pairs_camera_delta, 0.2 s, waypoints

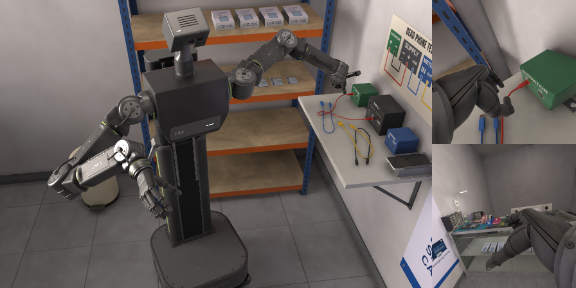R -111 148 1019, 81 58 5, -18 33 -93, 81, tips 13 -10 103, 18 89 104, 3 90 105, -11 90 102, -24 88 86. L 612 -256 1882, 37 71 59, 2 63 -77, 13, tips 14 -22 90, 14 -58 92, 5 -37 62, -8 -34 55, -19 -34 49. Base. Camera 1026, -4 -80 -60

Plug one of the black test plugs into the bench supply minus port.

R: position x=+0 y=+0 z=+0 rotation rx=+0.0 ry=+0.0 rz=-0.1 | L: position x=-5 y=+20 z=-35 rotation rx=+4.0 ry=+9.6 rz=+2.0 grip=+1 thumb thumb_x=+0 thumb_y=+1 thumb_z=+0 middle middle_x=+0 middle_y=+0 middle_z=+0 ring ring_x=+0 ring_y=+0 ring_z=+0 little little_x=+0 little_y=+0 little_z=+0
